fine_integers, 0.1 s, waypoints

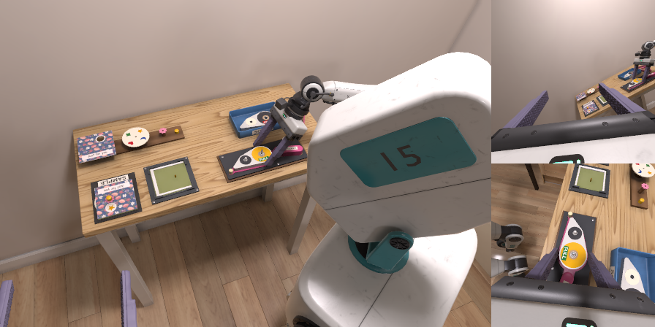R 492 -238 832, 21 47 -85, 91 -41 0, 77. L 349 382 1202, 84 -53 -9, -53 -78 -33, 128. Base. Camera 89 349 1667, 39 -48 -78, -75 -67 4
49176,-23796,83182,-23278,-15032,-6496,7650,34922,38180,120224,19941,-9650,20016,12800,0,0,0

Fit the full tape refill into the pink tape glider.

49191,-23785,83147,-23296,-14983,-6516,8156,34937,38170,120230,19943,-9649,20013,12800,38,0,-1
